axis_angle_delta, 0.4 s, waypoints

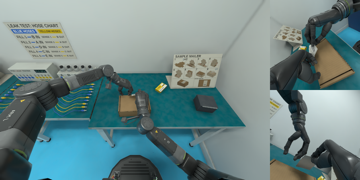R 489 -14 178, 82 11 -57, 57 -2 82, 0, tips 15 40 124, 21 49 125, 4 53 125, -13 47 122, -28 49 109. L 527 67 139, 0 3 -100, -10 99 3, 30, tips 15 -24 124, 21 -69 126, 4 -70 126, -13 -70 122, -28 -72 109. Base. Head 0 47. Camera 79 1 677, 67 0 -74, 0 -100 0

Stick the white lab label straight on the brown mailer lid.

right position: -2.0 -0.1 -3.3; rotation: 0.96 -0.11 -0.24 5.7; thumb: 0.4 2.3 -1.0; index: -0.1 -0.9 -0.4; middle: 0.0 -0.6 -0.3; ring: 0.0 0.0 0.0; little: 0.0 0.0 0.0
left position: 0.0 0.0 0.0; gripper: 3.0; thumb: 0.0 0.0 0.0; middle: 0.0 0.0 0.1; little: 0.0 0.0 0.0
base: 0.0 0.0 0.0
